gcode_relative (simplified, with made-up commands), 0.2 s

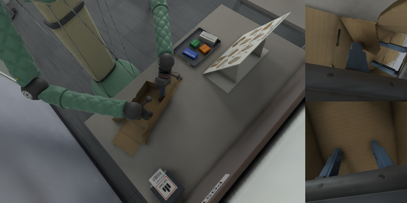R 665 -202 17, -2 34 -94, 100 6 0, 60. L 687 -78 35, 24 -59 -77, 5 -78 62, 0. Base. Camera 941 -374 929, -29 25 -93, 80 59 -9

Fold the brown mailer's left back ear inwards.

T1 G91 G1 X-0.2 Y-0.3 Z0.1 A0.0 B0.0 C0.0 S59.8
T2 G91 G1 X10.3 Y-14.5 Z-2.2 A0.9 B-4.0 C2.8 S0.5
